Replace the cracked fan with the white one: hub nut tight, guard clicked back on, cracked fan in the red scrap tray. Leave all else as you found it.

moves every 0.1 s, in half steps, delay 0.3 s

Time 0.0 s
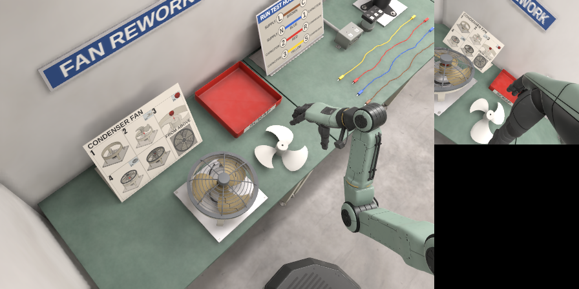C562 R593774406500600500429499571115t519487648i527625649m505626650r484626645e630785337

hold
B504500498
B515500494
B529500488
B540499483
B546499480
B547499482
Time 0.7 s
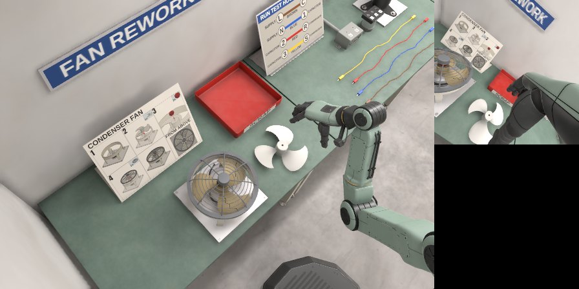C562 R593773408499600501430499571115t519487648i527625649m505626650r484626645e628785339

B541499484
B531500488
B517500494
hold
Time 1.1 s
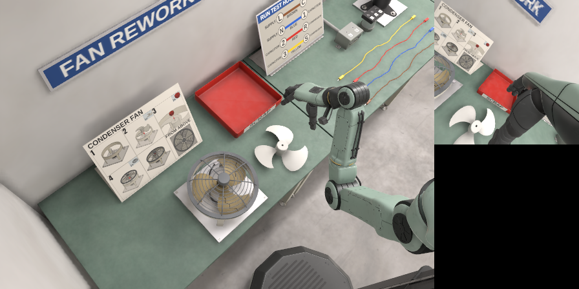C562 R585774429500600500435500576115t519487648i527625649m505626650r484626645e619785355

hold
hold
hold
hold
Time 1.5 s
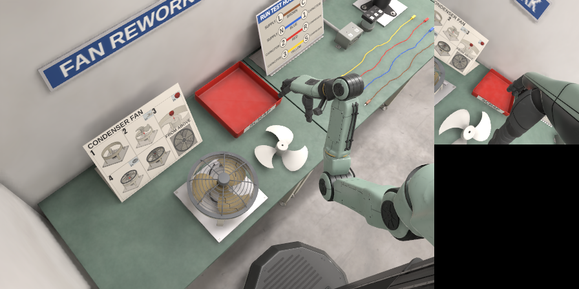C562 R583774434500600500436500577115t519487648i527625649m505626650r484626645e615785362

R485506490500498500500t500502501i500498501m500498500r500498500
R473508471500496500500t500505501i500495501m500495500r500495500
R455514452500494500500t500508501i500492501m500492500r500492500
R437520439500492500500t500509500i500491500m500490500r500490500
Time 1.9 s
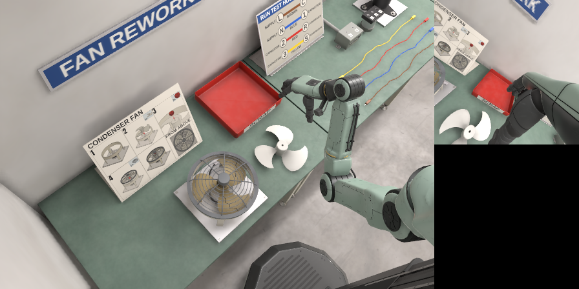C562 R584774434500600500436499577115t519487648i527625649m505626650r484626645e615785362

R427524434500490500500t500510500i500490500m500489500r500490500
R424526431500488500500t500510500i500490500m500489500r500489500
R426526430500490500500t500511500i500490500m500489500r500489500
R427524428499490501500t500506500i500491500m500495500r500495500
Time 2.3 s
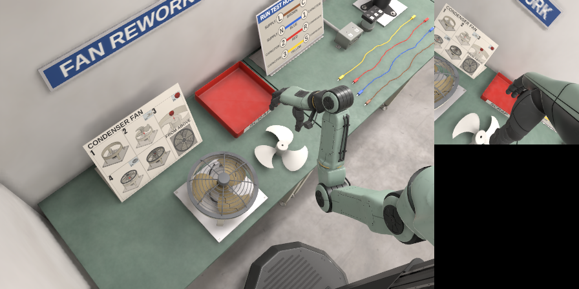C562 R572778422500600501432499573099t520497649i527614650m505616650r484616645e611788355

R427524428499488501500t500505500i500497500m500495500r500495500
R426524430499488501500t500501500i500501500m500499500r500496500
R426526430499490501500t500510500i500496500m500496500
R426526430499490501500t500501500i500500499m500499500r500499500
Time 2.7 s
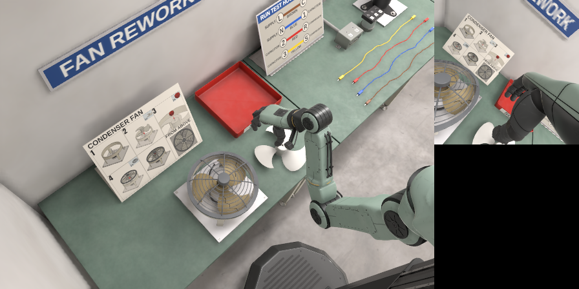C562 R555783407500600501426500568077t520508649i527602650m505605650r484605645e606792343

R426524430499490501500t500504500i500499500m500498500
R426524430500490500500t500498500i500501500
R433524434500490500500i500499500
R442520444499490501500
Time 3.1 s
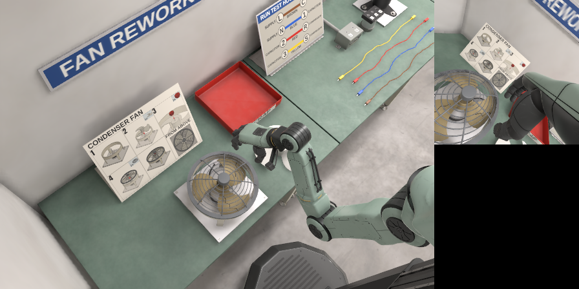C562 R539789391500600500421500561069t520513649i527601650m505602650r484601645e604795334

R459514462
R475508477500496503500
R489504488
hold
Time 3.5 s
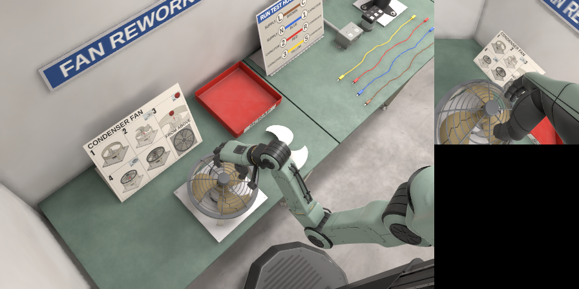C562 R524794378501600500417501556070t520512649i527600650m505601650r484602645e601795328

hold
hold
R499512499t500503500i500496500m500496500r500497500
R497526497t500505500i500495500m500495500r500495500
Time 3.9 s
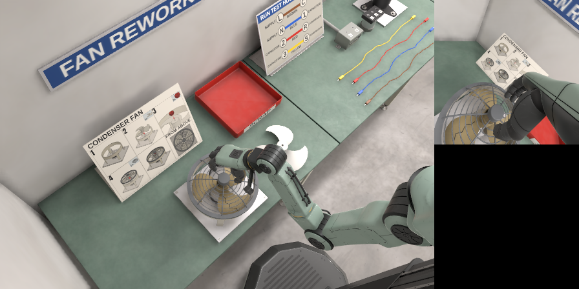C562 R522795376500600500416500555070t520512649i527600650m505601650r484602645e601795326

R497534497500498500500i500495500m500495500r500495500
R496534498t500504500i500495500m500495500r500495500
R496532498t500504500i500495500m500495500r500495500
R497524497r500496500
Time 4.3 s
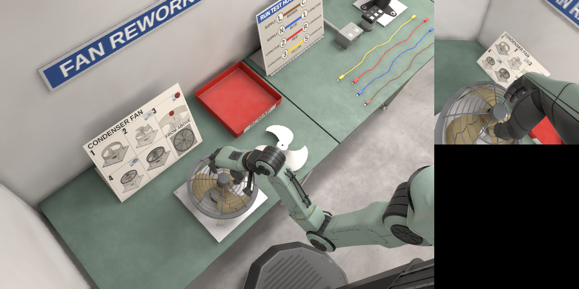C562 R522798376500600500416500555062t520515649i527596650m505597650r484598645e603796325

R499514499t500503500m500499500
Rt500512498i500493499m500496499
Rt500501500i501500500m500499500
Ri500502500
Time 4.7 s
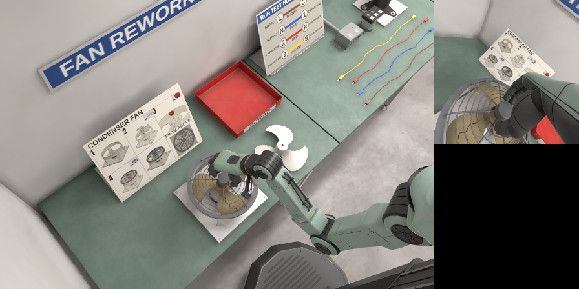C562 R521804375500600500416500554054t520519649i527592650m505592650r484593645e606797323

R500500500t500498501i500500501m500499501r500498500
Rt500504500i500496500m500495500r500495500
Rr500495500
Rt500505500i500495500m500494500r500495500
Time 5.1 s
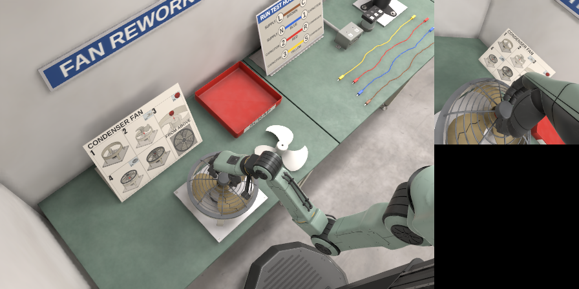C562 R521805375500600500416500554049t520522649i527591650m505590650r484592645e606797322

Rt500504500i500496500m500495500r500495500
Ri500501500m500495500r500495500
Rt500505499i500496499m500498499r500494500
Rt501518496i499489498m500495498
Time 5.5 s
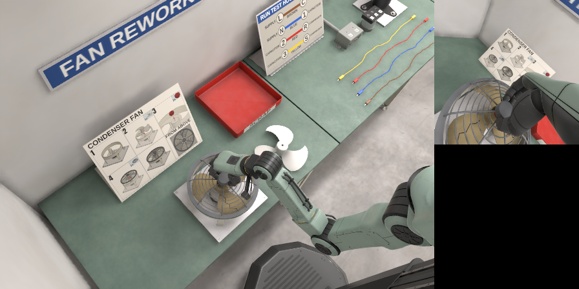C562 R521805375500600500416500554039t520527649i527586650m505585650r484586645e606797322

Rt502531490i499481495m500492496
Rt503533489i499480495m500490497
R500498500500498500500t503531490m500490497r500499500
R500490500t502523494i500485497m501492498
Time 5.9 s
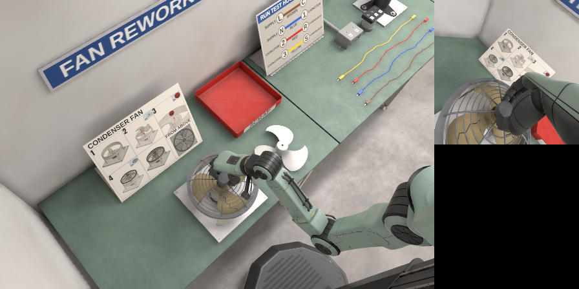C562 R521805375500600500416500554036t520529648i527584650m505583650r484580645e606797322

R500480500500498500500r500499500
R499466501500498500500t502526492i500482495m501490497
R497456497500496500500t502530490i499480494m500489496
R479450484500492500500t502523494i499484496m500491497
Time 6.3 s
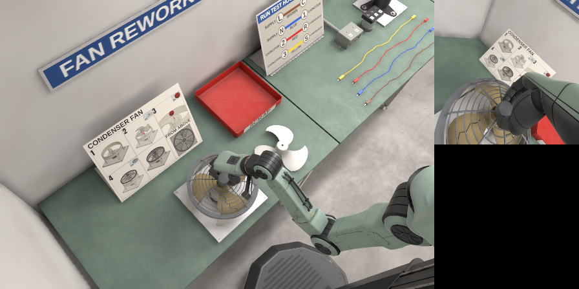C562 R521805375500600500415500553035t520530648i527585650m505584650r484579645e606797322

R457448469499490499500t502526492i499483495m500490497
R435466451499490499500t503530491i500481495m501489497
R421488440500490500500t503533489i499479494m501488496
R416498434500488500500
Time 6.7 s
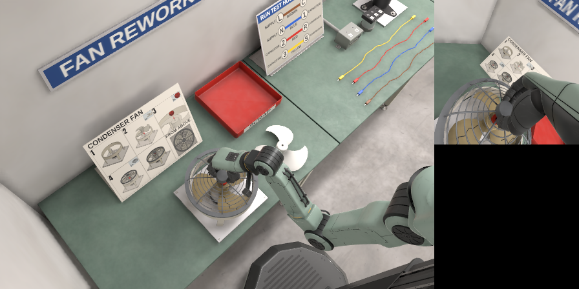C562 R518794373499600500413499549035t520530648i527584650m505583650r484578645e601795326

R417498435500488500500i499479494
R417498438499488501500
R416500437499488501500
R416500437500490503500
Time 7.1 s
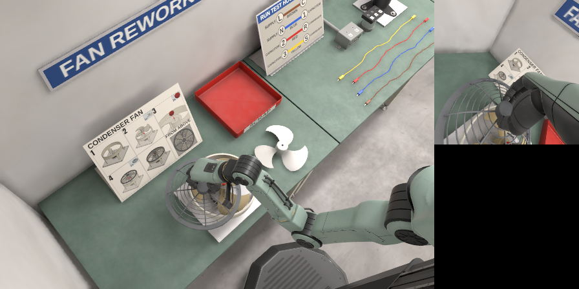C562 R500791360501600500409501542034t520530648i527584650m505583650r484578645e589792326

R416498437500490503500
R417498435500488503500
R417502435500488503500
R418516439500488503500
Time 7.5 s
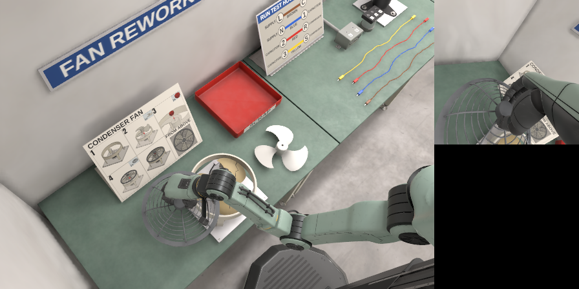C562 R481792346501600500406501534034t520530648i527584650m505583650r484578645e578788324

R423532444499488501500
R439558453499490501500
R457582466500490503500
R476598484500488503500
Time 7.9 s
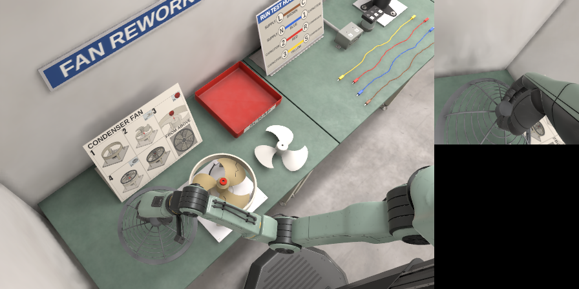C562 R463794332501600500403501525034t520530648i527584650m505583650r484578645e566782320

R493602496498488504500
R501606501498490504500
R503600503500490503500
R503582503500492503500
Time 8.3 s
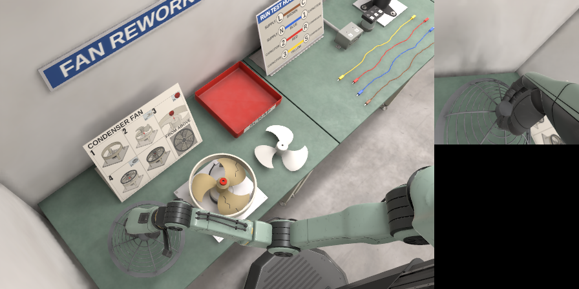C562 R454812325502600500401502517034t520530648i527584650m505583650r484578645e564781317

R501562504500494503500
R501542504
R503526503
R503512500
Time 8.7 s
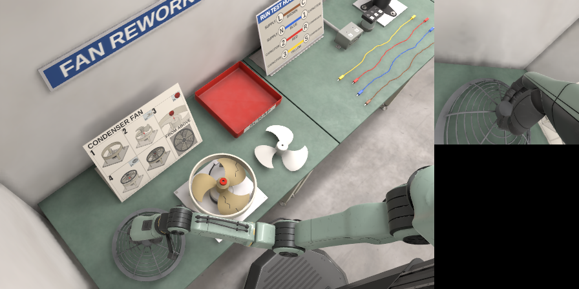C562 R454832325501600500400501510034t519530648i527584650m505583650r484578645e569784317

hold
hold
Rt502517496i500489498m500494498
Rt501500500i500499500m500499500
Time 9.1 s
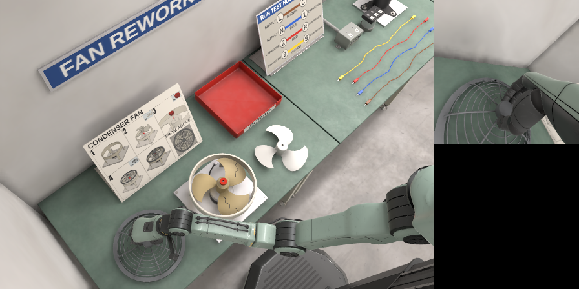C562 R454837326500600500400500509034t519530648i527584650m505583650r484578645e570784318

Rt500499500i500501500m500501500r500501500
hold
Rt500500499i500501500m500501500r500502500
Ri500501500m500501500r500502500
Rt500496500i500505500m500505500r500506500
Rt500491501i499509500m500509500r500512500
Ri500506500m500510500
Rt500496500i500502499m501507499
Ri500498500m501502500
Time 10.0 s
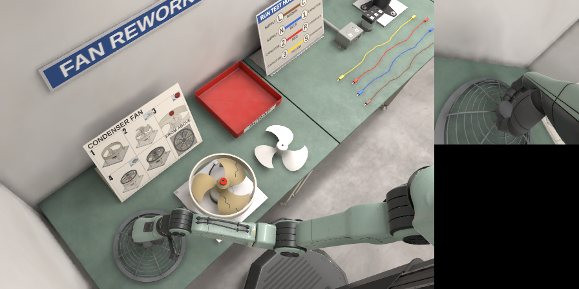C562 R454837326500600500400500509041t520527648i528588650m505586650r484582645e570785318

Rt500501500m500499500
hold
Rm500498500
R500498500m500498500
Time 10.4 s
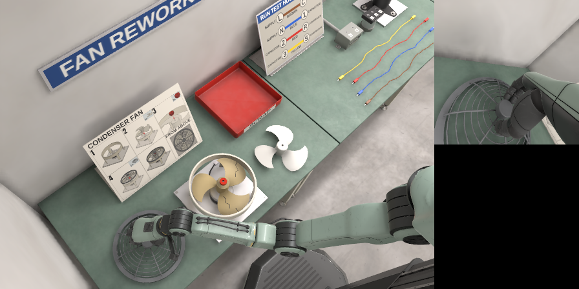C562 R454837326500600500400500509055t520520649i527592650m505595650r484592645e570785318

Rm500498500
R500488500500502500500
R500468500500504500500
R500444500500506500500
R500422500500510500500
